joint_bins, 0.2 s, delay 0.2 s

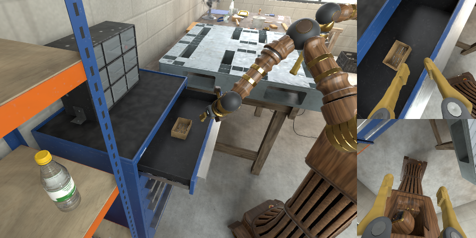R joints 130 10 83 94 128 88 -99, 364 23 1180, 0 0 -100, 0 -100 0, 100. L joints 126 -10 -48 124 -62 60 -125, 461 407 983, 62 -6 -79, -7 -100 1, 36. Torso joints 415. Camera -99 850 1533, 68 -36 -63, -45 -89 3

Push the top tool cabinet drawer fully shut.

128 128 128 127 128 128 128 255 157 148 167 132 108 62 175 92 127
